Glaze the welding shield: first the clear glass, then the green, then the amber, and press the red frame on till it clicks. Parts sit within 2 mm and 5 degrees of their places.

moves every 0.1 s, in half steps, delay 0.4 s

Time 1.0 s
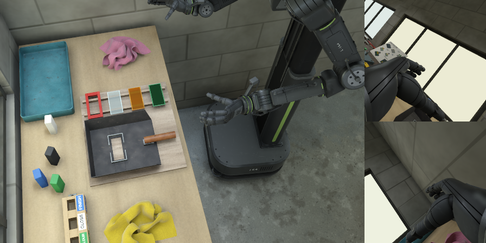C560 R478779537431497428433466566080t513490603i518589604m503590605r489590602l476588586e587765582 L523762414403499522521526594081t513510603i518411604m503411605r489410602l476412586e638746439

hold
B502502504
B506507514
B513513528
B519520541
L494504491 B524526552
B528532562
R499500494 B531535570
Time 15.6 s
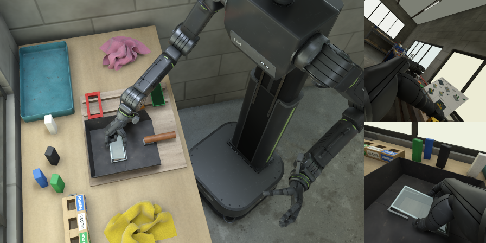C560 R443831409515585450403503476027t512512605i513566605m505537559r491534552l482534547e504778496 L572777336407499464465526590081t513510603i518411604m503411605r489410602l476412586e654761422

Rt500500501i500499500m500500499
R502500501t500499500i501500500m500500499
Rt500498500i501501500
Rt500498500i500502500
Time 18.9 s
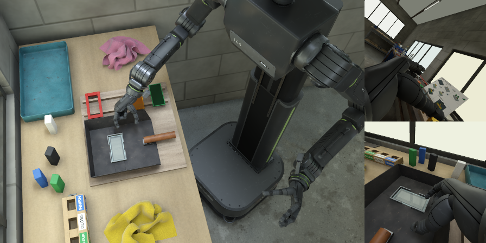C560 R456815430516585450403503474038t512505605i512574605m505537562r492534555l482533550e512774521 L572776336407499464465526590081t513510603i518411604m503411605r489410602l476412586e654761422

R563502612499500502500e568428593
R563506610499500502500e567426580
R557514600e562430567 L500500500
R546532579499500502500e549452542
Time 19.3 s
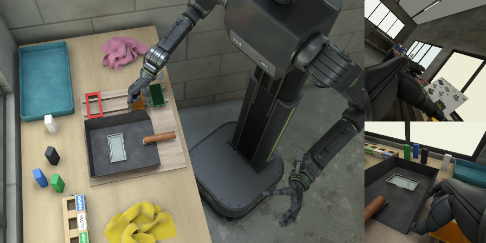C560 R466815449514585449403502475038t512505605i512574605m505537562r492534555l482533550e524765539 L572776336407499464465526590081t513510603i518411604m503411605r489410602l476412586e654761422

R530546553e531478518
R515548526e514498501
R506538512e505506494
R500522503e500506493
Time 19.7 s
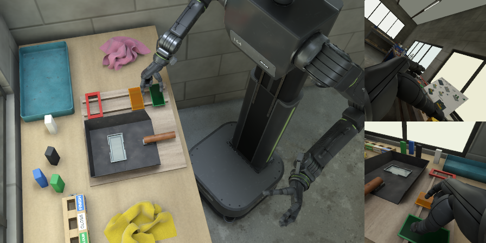C560 R476817466513585449403500475038t512505605i512574605m505537562r492534555l482533550e534754551 L572776337407499464465526590081t513510603i518411604m503411605r489410602l476412586e654761422

Re500504497
hold
hold
hold
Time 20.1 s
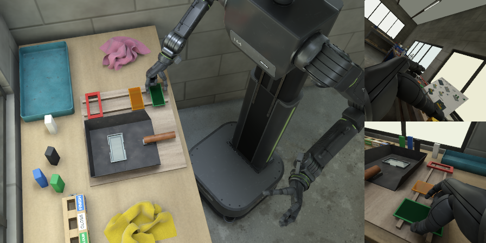C560 R478824470513585448403500475038t512505605i512574605m505537562r492534555l482533550e536754551 L572776337407499464465526590081t513510603i518411604m503411605r489410602l476412586e654761422

hold
hold
R500502497
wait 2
R498500499
hold
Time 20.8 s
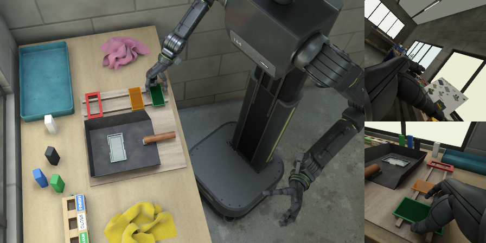C560 R478825470513585449403500475038t512505605i512574605m505537562r492534555l482533550e536754551 L572776337407499464465526590081t513510603i518411604m503411605r489410602l476412586e654761422

hold
R498510499
R500520497500502500500
R501526498
R500522500
R500516500
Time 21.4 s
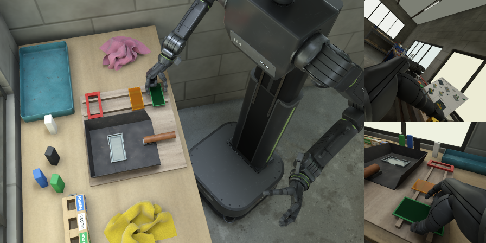C560 R478825470513585449403500475038t512505605i512574605m505537562r492534555l482533550e536755550 L572776337407499464465526590081t513510603i518411604m503411605r489410602l476412586e654761422

Rt500501500i500497500
R500504500t500503500i500495500
R500502500i500495500
Rt500503500i500496500
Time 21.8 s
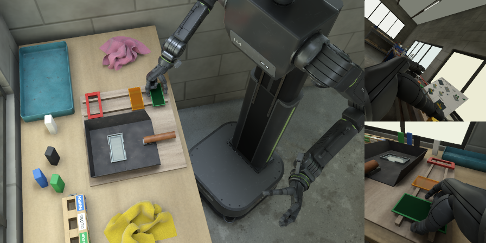C560 R478829470513585448403500476038t512505605i512574605m505537562r492534555l482533550e536757549 L572776337407499464465526590081t513510603i518411604m503411605r489410602l476412586e654761422

Rt500503500
Rt500503500i501500500
Rt501500500i501498500
Rt501505500i501493500m500500499r500500499l500500499
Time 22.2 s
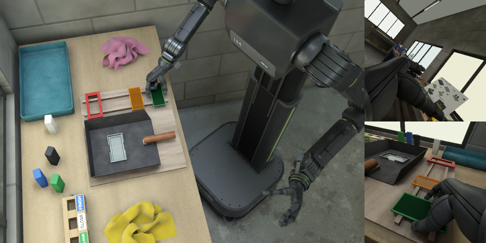C560 R478830470513585448403500476033t512508605i512569605m505537562r492534555l482533550e536757549 L572776337407499464465526590081t513510603i518411604m503411605r489410602l476412586e654761422

Rt500506500i500491500m500500497r500500497l500500498
Rt500508499
Ri500492499m500500497l501500498
R498494499t501509499m500500497r500500498l501500498
R498482499r500500498
R497462498m500500497r500500498l500500498
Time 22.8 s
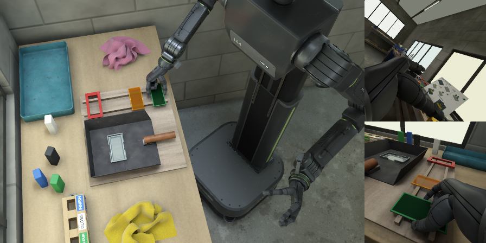C560 R478830470513585448403500476032t513508605i513567606m505537560r492534554l482533549e536757549 L572776337407499464465526590081t513510603i518411604m503411605r489410602l476412586e654761422

R495442494
R486434475t500508500m500500498r500500498l500501498e486490509
R468438446
R451454418501500498500
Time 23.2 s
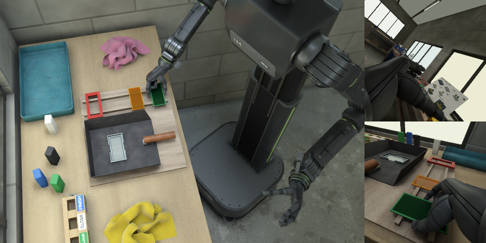C560 R478828470513585448403500476031t513508604i512568605m505537557r492534551l483533547e536756549 L572776337407499464465526590081t513510603i518411604m503411605r489410602l476412586e654761422

R438472399
R433488390502500497500m500501499r500501499l500501499
R431496386502500497500
R430498383502500497500
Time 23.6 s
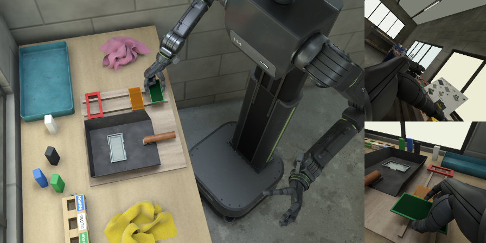C560 R475818464513585449403500476031t512508604i512567605m505537555r492534549l482534545e532758548 L572776337407499464465526590081t513510603i518411604m503411605r489410602l476412586e654761422

R432498384502500497500
R431496386504500498500
R432496387504500498500
R433502390502500497500
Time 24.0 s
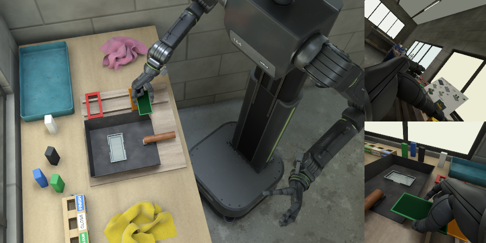C560 R463816446514585450403502476032t512508604i512567605m505538554r492535548l482535544e520770533 L572776336407499464465526590081t513510603i518411604m503411605r489410602l476412586e654761422

R436514395502500497500
R448532413
R466552439501500498500
R483558470
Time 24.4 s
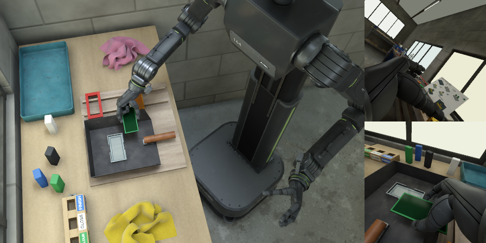C560 R451816426516586452403505476032t512508604i512567605m505538554r492535548l482535544e508776513 L572777336407499464465526590081t513510603i518411604m503411605r489410602l476412586e654761422

R494550491
R500534500
hold
hold
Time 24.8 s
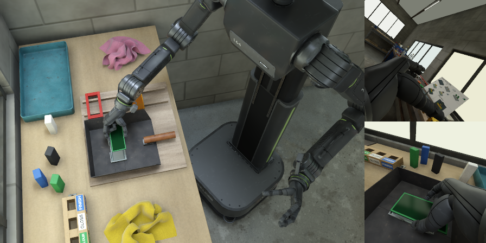C560 R443822411518586453403507476032t512508604i512567605m505538554r492535548l482535544e502777498 L572777336407499464465526590081t513510603i518411604m503411605r489410602l476412586e654761422

hold
hold
hold
hold
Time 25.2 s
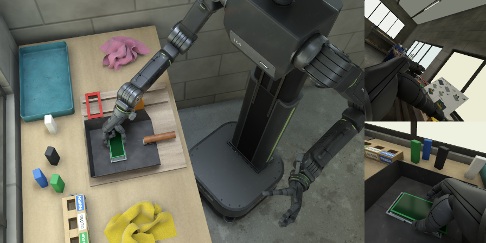C560 R442827411518586453403507476032t512508604i512567605m505538554r492535548l482535544e502777497 L572777336407499464465526590081t513510603i518411604m503411605r489410602l476412586e654761422

hold
R502498504
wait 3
R504502495501500498500
R504504491
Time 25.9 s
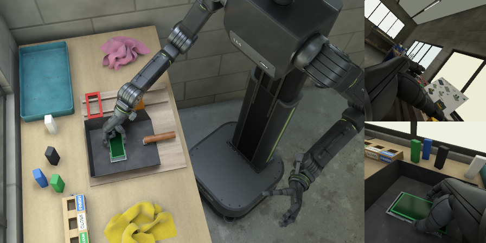C560 R442827411518586453403507476032t512508604i512567605m505538554r492535548l482535544e502777497 L572777336407499464465526590081t513510603i518411604m503411605r489410602l476412586e654761422

R504506491
R502506494
R501506498
R500506500
R503504500
